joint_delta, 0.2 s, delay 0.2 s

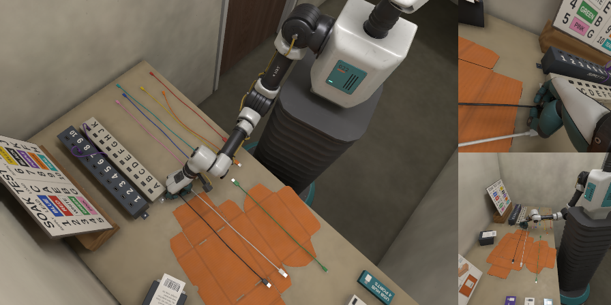R joints 9 5 79 -14 -54 48, 503 -310 819, 11 13 -99, 77 -64 0, 4, tips 18 33 106, 18 61 108, 6 43 74, -10 40 66, -21 39 59. Torso joints 458. Base. Camera 777 -89 2041, -40 -11 -91, -48 87 11

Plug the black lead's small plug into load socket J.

R502499480495518506501t500500501i500500500m500500500r500500500l500500500 B500500500
